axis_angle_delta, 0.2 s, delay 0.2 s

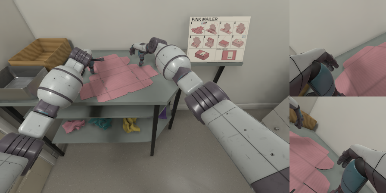R 1087 60 41, 32 24 -92, 74 54 40, 87, tips 20 6 153, 30 113 154, 6 113 154. L 1000 361 41, 37 14 -92, -86 -32 -40, 87, tips 20 -5 153, 30 -113 155, 6 -113 154. Base. Head 0 46. Camera 228 0 528, 70 0 -72, 0 -100 0

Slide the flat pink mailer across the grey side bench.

right position: -3.0 -1.5 -0.4; rotation: 0.16 -0.22 -0.96 3.3; gripper: 9.5; thumb: 0.3 -0.8 0.0; index: 0.0 0.0 0.0; middle: 0.0 0.0 0.0
left position: -0.8 -2.2 -0.3; rotation: -0.05 -0.06 -1.00 3.8; gripper: 9.3; thumb: 0.3 0.6 0.0; index: 0.0 0.0 0.0; middle: 0.0 0.0 0.0
base: 0.0 0.0 0.0
head: 0.1 -0.1
